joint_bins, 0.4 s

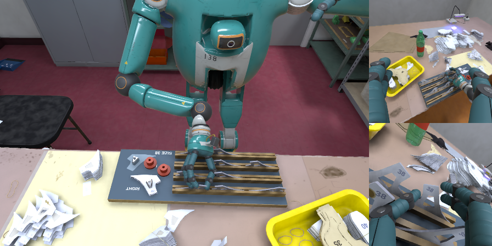R joints 41 28 -60 102 -25 -71 134, 549 -74 76, 93 0 -37, 22 -81 55, 33, tips 0 -25 146, 12 25 147, -12 24 147. L joints 49 83 11 136 -92 77 -47, 405 221 496, 76 -41 -50, -44 -90 7, 126, tips 0 75 145, 12 -74 147, -12 -74 147. Torso joints 481. Base. Camera 881 -97 716, -67 -4 -74, -5 100 -1

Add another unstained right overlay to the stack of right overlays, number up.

128 128 128 128 128 128 128 55 128 131 128 128 126 128 128 126 128 128 128 128 128 128 128 128 255 128 128 128 128 128 128 128 128 128 128 128 128 128
